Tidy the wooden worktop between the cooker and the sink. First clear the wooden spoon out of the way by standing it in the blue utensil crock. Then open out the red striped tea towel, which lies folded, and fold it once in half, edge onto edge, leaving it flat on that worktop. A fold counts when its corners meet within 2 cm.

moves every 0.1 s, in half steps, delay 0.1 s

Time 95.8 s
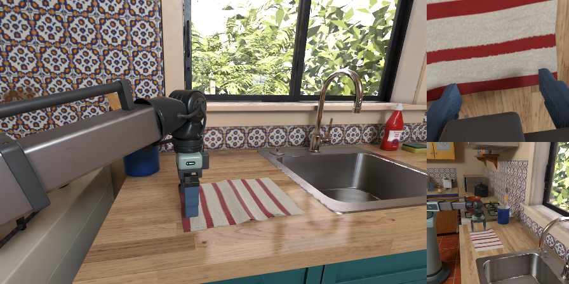C515 R487567359500600499523499403094e472514340

R545404494
R560408493
R566416491
R566422491
R553440494
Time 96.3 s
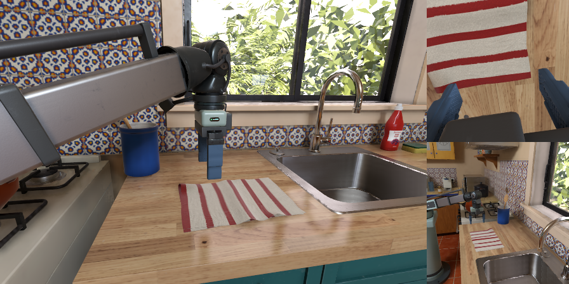C515 R501542357500600499523499403094e484494340

R538456495
R521476497
hold
hold
hold
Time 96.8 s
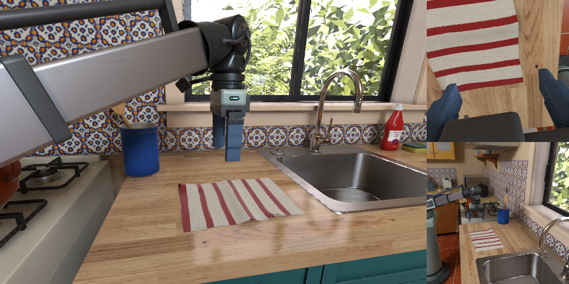C515 R508534357500600499523499403094e492485340

hold
hold
hold
R500500500
hold
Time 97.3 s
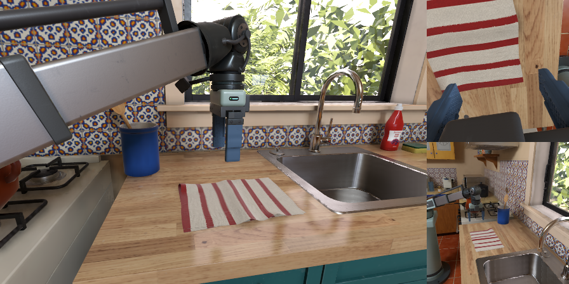C515 R508534357500600499523499403094e492485340

hold
hold
hold
hold
hold
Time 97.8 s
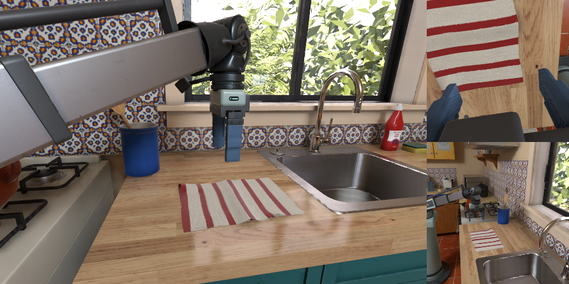C515 R508534357500600499523499403094e492485340

done
